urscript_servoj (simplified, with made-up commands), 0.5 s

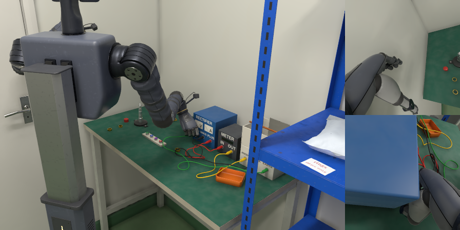R joints 30 4 -10 59 -20 -104 151, 549 -316 29, 32 -14 -94, -76 -63 -16, 0, tips 10 37 104, 19 56 108, 6 45 62, -10 43 56, -22 42 51. L joints 60 45 -34 111 50 -101 40, 557 255 405, 0 0 -100, -100 0 0, 96, tips 15 12 123, 21 -106 124, 4 -106 125, -13 -107 122, -28 -104 102. Torso joints 872. Base. Camera -916 -642 785, 88 27 -39, 29 -96 0
right: servoj([0.5318, 0.0721, -0.1756, 1.0315, -0.3474, -1.8178, 2.6376])
right: rq_move(255)
right: set_thumb([0.010, 0.037, 0.104])
right: set_index([0.019, 0.056, 0.108])
right: set_middle([0.006, 0.045, 0.062])
right: set_ring([-0.010, 0.043, 0.056])
right: set_little([-0.022, 0.042, 0.051])
left: servoj([1.0393, 0.7881, -0.6018, 1.9379, 0.8786, -1.7548, 0.6918])
left: rq_move(0)
left: set_thumb([0.015, 0.012, 0.123])
left: set_index([0.021, -0.106, 0.124])
left: set_middle([0.004, -0.106, 0.125])
left: set_ring([-0.013, -0.107, 0.122])
left: set_little([-0.028, -0.104, 0.102])
set_torso([0.872])
set_base([0.000, 0.000, 0.0000])

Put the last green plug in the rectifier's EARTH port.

right: servoj([0.5997, 0.0737, -0.1556, 0.9163, -0.3441, -1.7807, 2.6531])
right: set_thumb([0.021, 0.057, 0.091])
right: set_index([0.024, 0.035, 0.092])
right: set_middle([0.006, 0.045, 0.063])
right: set_little([-0.021, 0.041, 0.052])
left: servoj([1.0479, 0.7731, -0.6134, 1.9205, 0.8688, -1.7549, 0.6888])
set_base([0.000, 0.000, 0.0003])
